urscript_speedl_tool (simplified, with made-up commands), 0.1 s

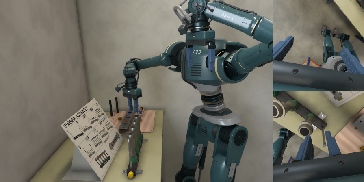R -51 422 1314, 1 100 -1, -69 1 73, 32. L 221 140 893, 0 100 0, -39 0 92, 110. Base. Camera 615, -2 24 97, 100 8 0

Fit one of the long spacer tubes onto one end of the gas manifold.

right: speedl(in_tool([-0.086, 0.230, -0.008, -0.04, -0.01, 0.00]), a=5)
right: rq_move(180)
left: speedl(in_tool([0.000, 0.000, 0.000, 0.00, 0.00, 0.00]), a=5)
left: rq_move(0)
set_base([0.000, 0.000, 0.00])
